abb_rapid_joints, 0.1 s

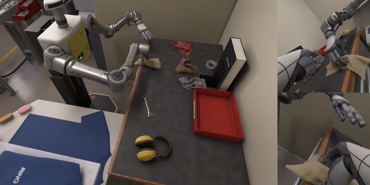R joints 77 22 -72 98 82 -54 2, 541 180 941, -9 0 -100, 4 100 0, 46, tips 14 20 134, 24 82 135, 7 82 135, -11 80 131. L joints 2 47 24 126 94 -74 -28, 512 366 1004, 30 -37 -88, -53 70 -47, 38, tips 31 -105 101, 29 -152 108, 5 -166 110, -19 -156 105. Torso joints 717. Base. Camera 727 -835 1820, -14 61 -78, 98 21 -1
T_ROB_R: MoveAbsJ [76.7,22.2,-71.7,98.5,82.2,-54.2,2.5], vmax, fine, tool0;
T_ROB_R: g_MoveTo 45.7;
T_ROB_R: Set_thumb [13.6,20.2,134.0];
T_ROB_R: Set_index [24.3,81.9,135.3];
T_ROB_R: Set_middle [6.7,82.3,134.8];
T_ROB_R: Set_ring [-11.3,80.3,130.9];
T_ROB_L: MoveAbsJ [1.8,46.8,23.8,126.4,93.9,-73.8,-27.5], vmax, fine, tool0;
T_ROB_L: g_MoveTo 38.1;
T_ROB_L: Set_thumb [30.5,-104.8,100.7];
T_ROB_L: Set_index [28.9,-152.3,108.2];
T_ROB_L: Set_middle [4.9,-165.9,110.3];
T_ROB_L: Set_ring [-19.3,-156.4,105.3];
Set_torso [717.2];
Set_base [0.0,0.0,0.0];

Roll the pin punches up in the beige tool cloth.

T_ROB_R: MoveAbsJ [76.6,22.1,-71.8,98.3,82.2,-54.1,2.3], vmax, fine, tool0;
T_ROB_R: g_MoveTo 30.8;
T_ROB_R: Set_thumb [14.6,28.1,133.1];
T_ROB_R: Set_index [24.9,77.8,135.4];
T_ROB_R: Set_middle [6.6,80.9,135.3];
T_ROB_R: Set_ring [-11.2,80.2,131.6];
T_ROB_L: MoveAbsJ [-2.1,46.5,26.2,125.5,102.8,-78.1,-36.1], vmax, fine, tool0;
T_ROB_L: Set_thumb [30.8,-104.3,100.8];
T_ROB_L: Set_index [28.5,-154.9,104.4];
T_ROB_L: Set_middle [4.7,-165.0,111.1];
Set_base [-0.2,0.0,0.0];
